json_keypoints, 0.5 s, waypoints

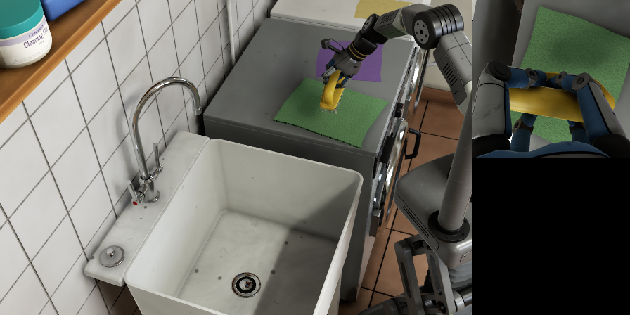R 568 100 994, 29 46 -84, 26 -88 -39, 9, tips 0 -16 115, 2 0 116, 0 7 117, -6 0 116. Camera -676 839 2127, 67 -23 -71, -39 -92 -7
{"arm": {"points": [532.8, 44.8, 1094.2, 564.2, 112.7, 999.2, 571.8, 87.1, 987.9], "thumb": [0.0, -15.8, 114.6], "index": [1.5, 0.0, 116.2], "middle": [0.0, 6.5, 116.6], "ring": [-5.8, 0.0, 115.7]}}

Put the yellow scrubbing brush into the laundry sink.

{"arm": {"points": [523.7, 59.1, 1093.9, 556.2, 123.4, 997.5, 561.7, 105.9, 989.7], "thumb": [0.0, -10.8, 114.5], "index": [-40.2, 0.0, 89.0], "middle": [0.0, -37.0, 93.6], "ring": [30.0, 0.0, 92.5]}}
